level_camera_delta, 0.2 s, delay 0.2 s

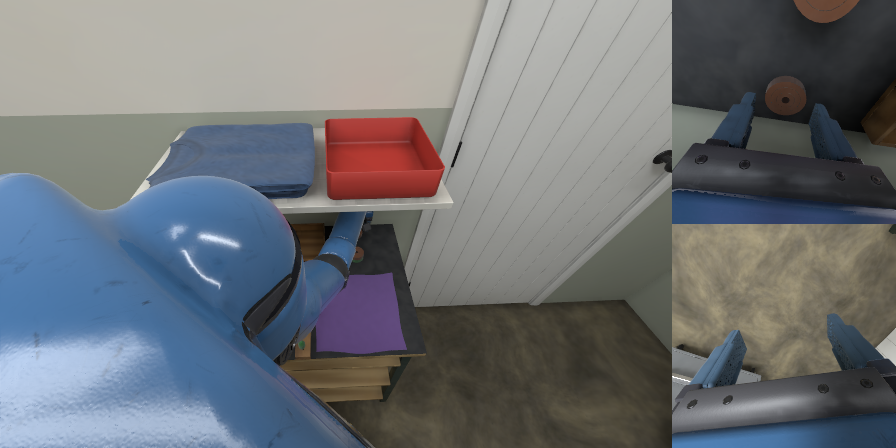R 627 784 -88, 0 100 0, -62 0 78, 94. L 77 735 699, -1 98 18, -100 0 -4, 63. Head 52 46. Camera 776, 0 72 70, 100 0 0

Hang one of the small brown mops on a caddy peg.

R500500500 L498519500 E499500
